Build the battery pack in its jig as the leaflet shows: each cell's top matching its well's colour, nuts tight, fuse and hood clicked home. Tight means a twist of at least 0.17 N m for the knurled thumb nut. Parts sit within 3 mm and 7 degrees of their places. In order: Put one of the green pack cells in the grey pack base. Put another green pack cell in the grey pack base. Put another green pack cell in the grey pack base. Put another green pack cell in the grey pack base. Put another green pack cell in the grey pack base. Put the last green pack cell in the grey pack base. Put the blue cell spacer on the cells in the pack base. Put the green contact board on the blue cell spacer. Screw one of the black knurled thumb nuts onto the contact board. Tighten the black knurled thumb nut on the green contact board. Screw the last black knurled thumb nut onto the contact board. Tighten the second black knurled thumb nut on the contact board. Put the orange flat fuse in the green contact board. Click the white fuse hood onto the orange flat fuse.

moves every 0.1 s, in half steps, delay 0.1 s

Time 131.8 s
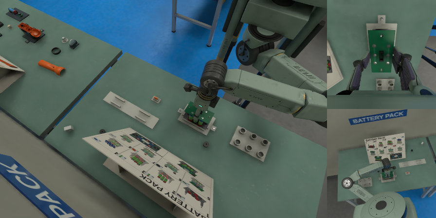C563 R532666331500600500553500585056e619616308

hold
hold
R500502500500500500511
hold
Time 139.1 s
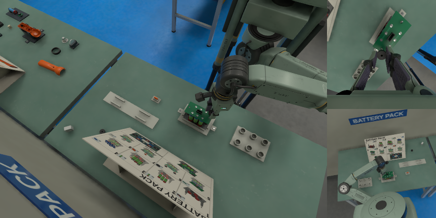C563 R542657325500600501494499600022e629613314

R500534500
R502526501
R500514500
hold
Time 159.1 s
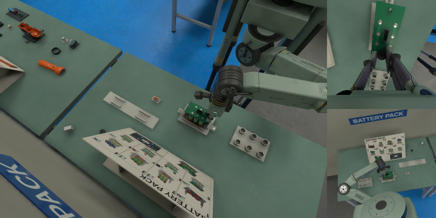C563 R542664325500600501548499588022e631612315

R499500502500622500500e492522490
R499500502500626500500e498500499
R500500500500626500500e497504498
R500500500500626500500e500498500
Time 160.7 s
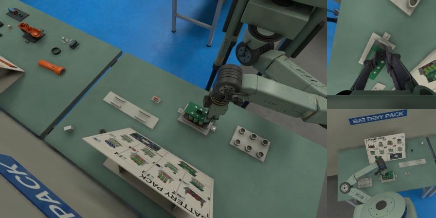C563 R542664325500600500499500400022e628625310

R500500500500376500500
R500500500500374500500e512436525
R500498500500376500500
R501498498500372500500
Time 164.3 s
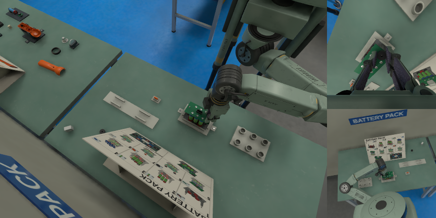C563 R542664325500600500508500400024e628623310

R500498500500386500500
R500500500500374500500
R498500499500374500500e512438525
R500500500500376500500e507446525
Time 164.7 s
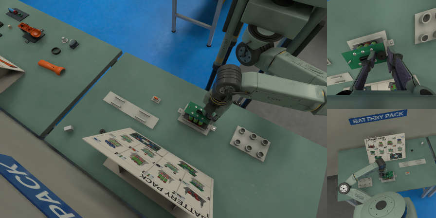C563 R542664325501600500576499435029e630615313

R501498498500376500500e507472515
R501500498502376501500e505498503
R501500498501372503500e503502502
R500500500499376502500e503504499
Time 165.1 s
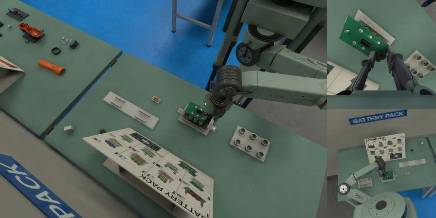C563 R542664325501600501598499519029e631608317

R500498500500376500500e502500501
R500500500500376500500e501496503
R500500500500374500500e503504499
R500500500500382500486
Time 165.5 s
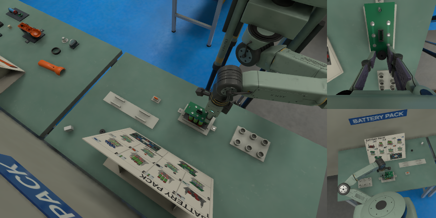C563 R542664325500600500548500588029e632608317

R500500500502424501500e504486508
R502500501500472500500
R500500500
R500500500500500500500
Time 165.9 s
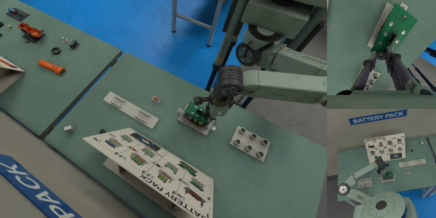C563 R542664325500600501504499600023e632606318

hold
R500500500500500500490
hold
R500500500500508500500
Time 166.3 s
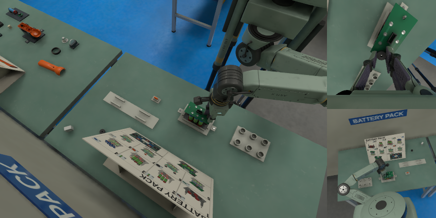C563 R542664325500600501504499600022e632606318

R500500500500550500500
R498500499500596500500
R498500499500620500500
R498500499500626500500
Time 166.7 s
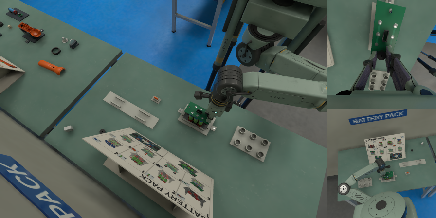C563 R542664325500600501547499588022e631611315

R500500500500626500500e494528488
R500500500500626500500e498508496
R500500500500626500500e500498500
R500500500500624500500e500498500
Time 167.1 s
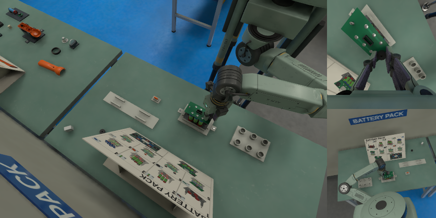C563 R542664325501600501598499519022e630618312

R499500502500626500500e498500499
R499500502500624500500e502494501
R500500500500628500500e498510496
R500500500500628500500e498504499
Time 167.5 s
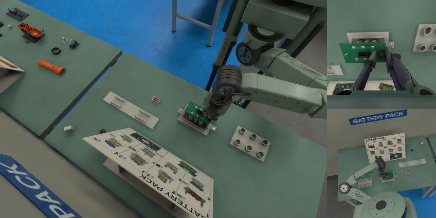C563 R542664325501600500576499435022e629618312

R500500500500624500500e498512496
R502500501500616500500
R502500501500574500500
R500500500500532500500
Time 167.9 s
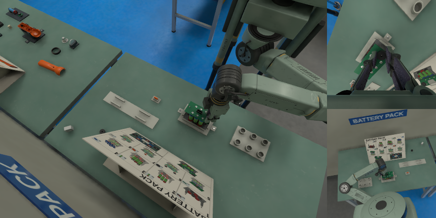C563 R542664325500600500503500400022e629621311

hold
R500500500
R500500500500492500510
R500500500500450500507
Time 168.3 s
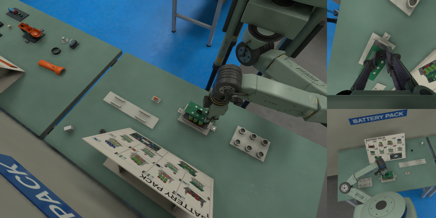C563 R542664325501600500497500400022e628623310

R500500500500404500500
R500500500500378500500e515436525
R500500500500374500500
R501498498500374500500
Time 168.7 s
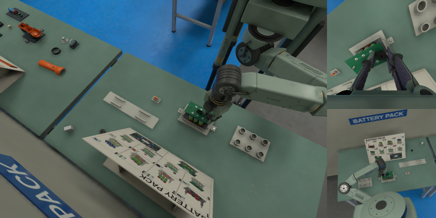C563 R542665325501600500559499419029e630616313

R501498498499374502500e507472515
R500498500499374502500e506484509
R500500500502372501500e503498502
R500500500502374501500e501506498
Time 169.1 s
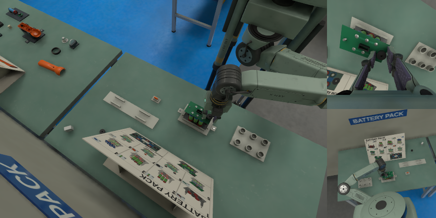C563 R542664325501600500600499496029e631607317

R501500498500374500500e503500502
R500500500500376500500e502500501
R500500500500374500500e503504499
R500500500500374500500e503504499
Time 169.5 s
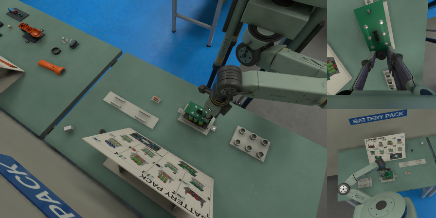C563 R542664325500600501566499575029e631607317

R501500498500382500484e501508498
R500500500500422500500e502508497
R500500500
hold
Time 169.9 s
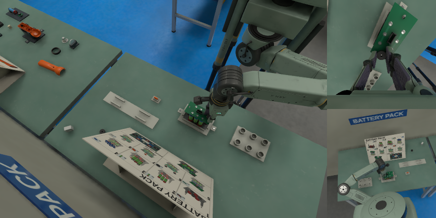C563 R542664325500600501505499600023e632609317

hold
hold
hold
hold
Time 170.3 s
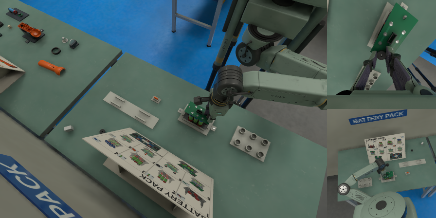C563 R542664325500600501505499600022e632609317

R500500500500508500500
R500500500500548500500
R500500500500594500500
R498500499500622500500
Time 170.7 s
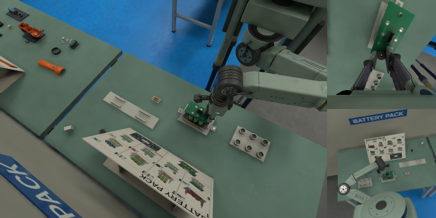C563 R542664325500600501526499597022e632611316

R498500499500626500500e490530486
R498502499500624500500e495512494
R500502500498626499500e498498499
R500502500498628499500e498498499
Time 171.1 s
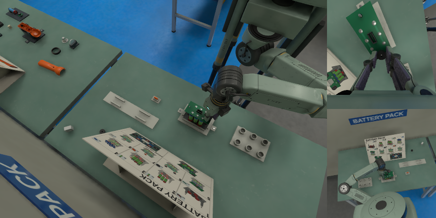C563 R542664325500600501591500541022e630618312

R499502502498626499500e497500498
R499502502498628499500e497494501
R499502502498624499500e497502498
R500502500500626500500e503496502
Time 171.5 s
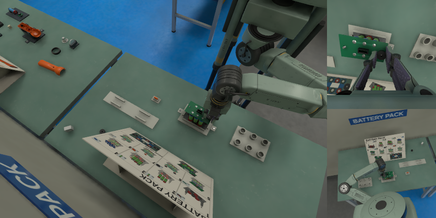C563 R542664325500600500589500454022e630618312

R502502501500626500500
R502502501498616499500e492526490
R502500501498600499500
R500502500500570500500
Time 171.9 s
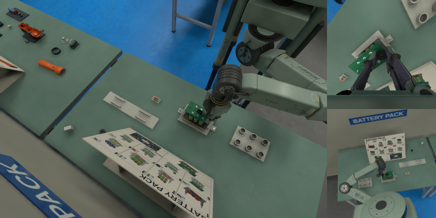C563 R542664325500600500525500403022e629621311

R500502500500544500500
R500500500500520500500
hold
hold
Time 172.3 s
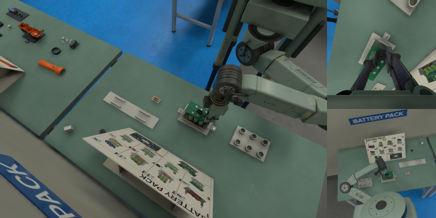C563 R541664325500600500497500400022e628626310

R500500500500450500510
R500500500500400500507
R500500500500378500500e514440522
R501500498500374500500
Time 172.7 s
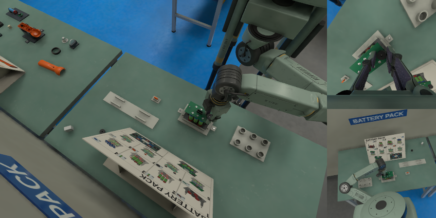C563 R541664325501600500540500408029e628622311

R501500498500374500500
R500500500500372500500
R500500500499374502500e507470515
R500500500499376502500e504486508
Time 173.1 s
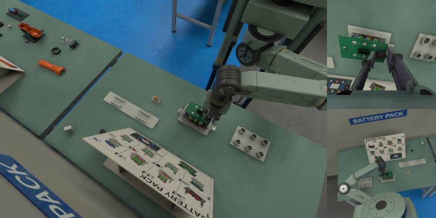C563 R542665325501600500597499475029e631609316

R500500500502376501500e505498503
R501500498502374501500e503508499
R501500498500374500500e503500502
R500500500500376500500e502498501
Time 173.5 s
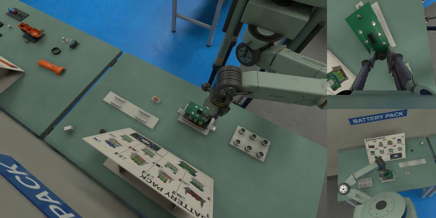C563 R542665325500600501581499559029e631608317

R500498500500374500500e501504498
R500500500500382500484e504502501
R500500500500426500500
R500500500500470500500
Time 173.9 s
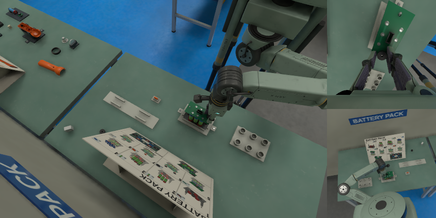C563 R542665325500600501510499600025e632608317

hold
hold
hold
hold
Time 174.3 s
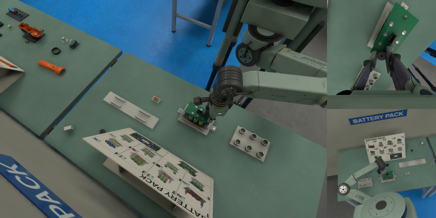C563 R542665325500600501504499600022e632607318

hold
R500498500500508500500
R500498500500548500500
R500498500500594500500
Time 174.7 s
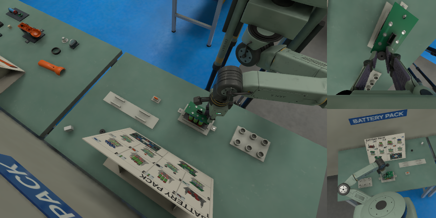C563 R542665325500600501509499600022e632607317

R500500500500620500500
R500500500500626500500
R500500500500626500500e494526488
R500500500500624500500e497502498
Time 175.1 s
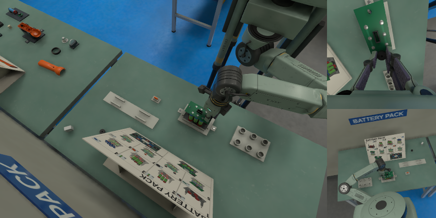C563 R542665325500600501580499560022e630618312

R500500500500628500500e500496500
R500500500500628500500e500498500
R500500500500624500500e498502499
R500500500500622500500e501492503
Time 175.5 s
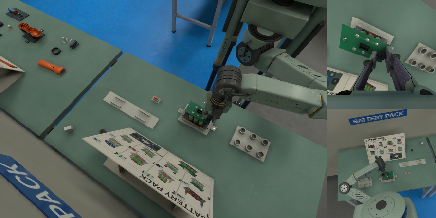C563 R541665325501600501597500475022e629618312

R500500500498596499500e499492502
R500500500497564501500
R500500500500548500500
R500500500500482500500
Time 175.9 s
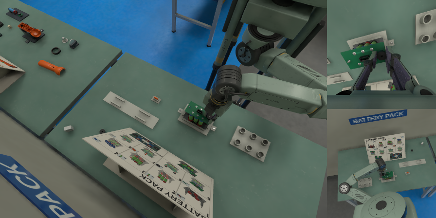C563 R541665325500600500567500425022e629618312

hold
hold
hold
R499500497500498500500
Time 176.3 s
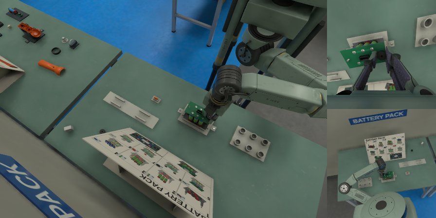C563 R542665325500600500574500433022e630618312

R499500497500504500500
R500500500500514500500
R500500500500516500500
hold
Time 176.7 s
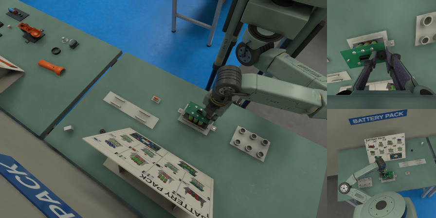C563 R541665325501600500571500429022e629618312

R500500500
hold
hold
R500500500500502500510
hold
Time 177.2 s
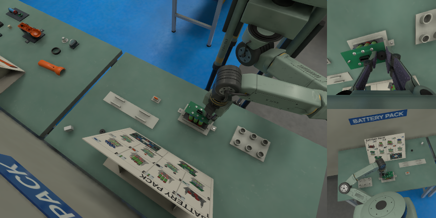C563 R541665325501600500569500428022e629619312

hold
hold
hold
hold
R500482500
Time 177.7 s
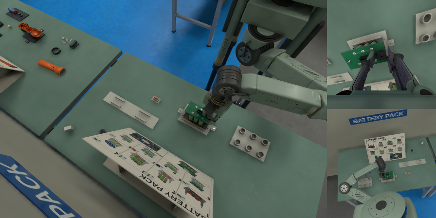C563 R541665325501600500569500427032e629619312

R500464500
R500458500
R500468500
R500482500
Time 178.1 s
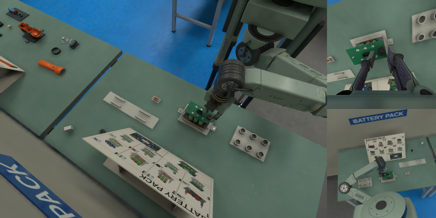C563 R541658325500600500569500427032e629616312

hold
hold
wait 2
B499498501
B499495502
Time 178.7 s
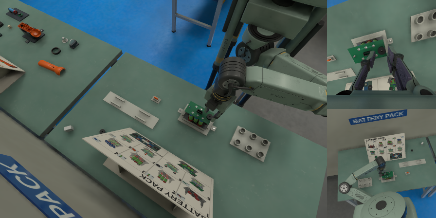C563 R541657325501600500569500427032e628615312

B498491504
B498488505
B497485506
B496483506
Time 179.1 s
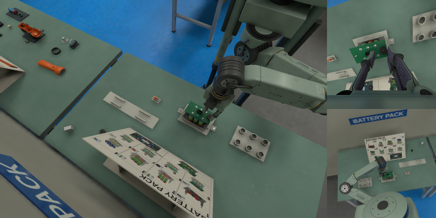C563 R540657327500600500569500428032e627615315

B495480508
B495478509
B495475510
B494473511
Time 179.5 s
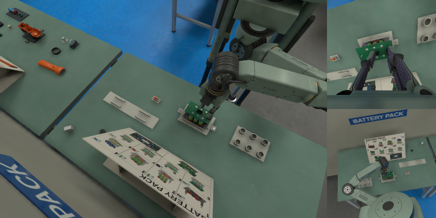C563 R537657331500600500571500429032e624615321

B493470512
B493468513
B493466513
B492464514
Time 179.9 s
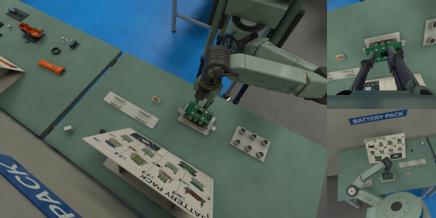C563 R532657337500600500573500432032e619615329

B492462515
B491460517
B491458517
B491457517
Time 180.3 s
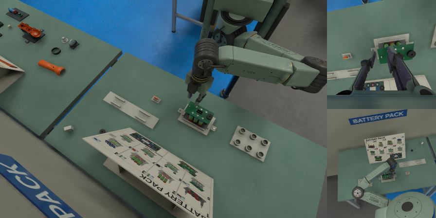C563 R525657344500600500576500435032e613615340

B491456517
B491455518
B490454519
B490452519
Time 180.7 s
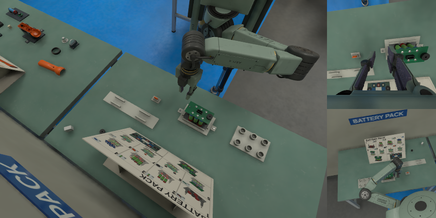C563 R516657352500600500579500439032e604615353

B490453519
B490452519
B490451520
B489450520
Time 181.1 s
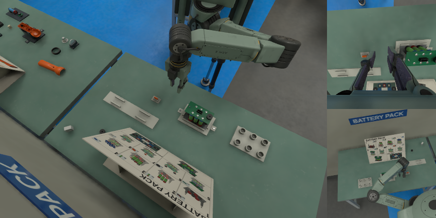C563 R507657360500600500582500443032e594615366

B489451520
B490452519
B490453519
B490454518
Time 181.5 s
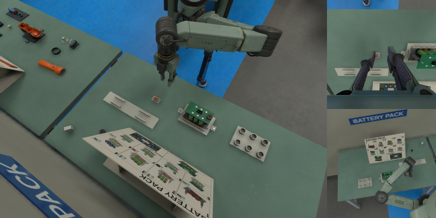C563 R496657368500600500586500448032e583615379

B490453519
B491454518
B491455518
B491457517
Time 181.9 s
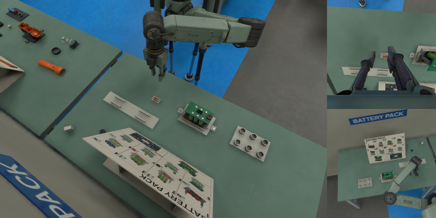C563 R486657375500600500588500453032e572615390

B491459517
B491461516
B492462515
B492464514
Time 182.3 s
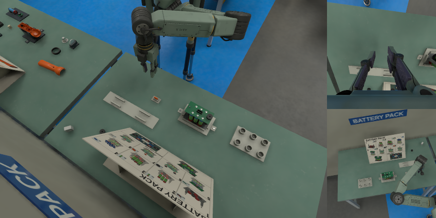C563 R476657380500600500590500457032e562615400

B493465514
B493468513
B494470512
B494473511
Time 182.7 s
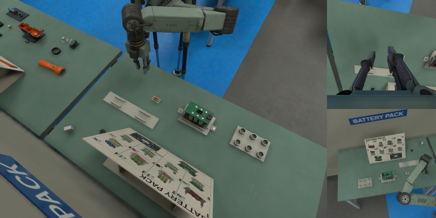C563 R468657384500600500592500461032e553615407

B495476510
B495478509
B495481507
B496484506
